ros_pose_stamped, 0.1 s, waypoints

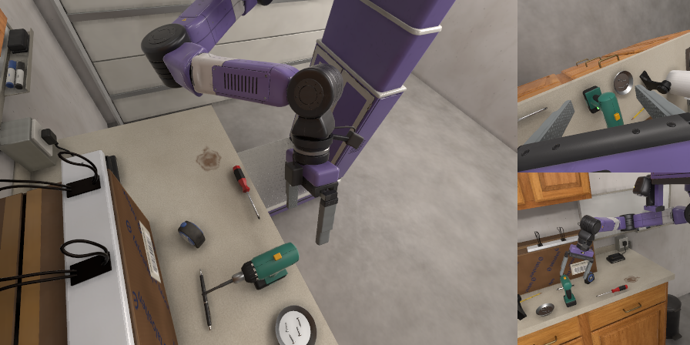R 467 637 214, 8 45 -89, 7 89 46, 110. Camera 683 755 667, -31 -48 -82, -90 43 9
pose: {position: {x: 0.4674, y: 0.6369, z: 0.2144}, orientation: {x: 0.042, y: 0.971, z: 0.234, w: 0.031}}
gripper: {position: 0.1100}

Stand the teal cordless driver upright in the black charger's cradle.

pose: {position: {x: 0.5394, y: 0.6441, z: 0.2152}, orientation: {x: 0.043, y: 0.968, z: 0.243, w: 0.041}}
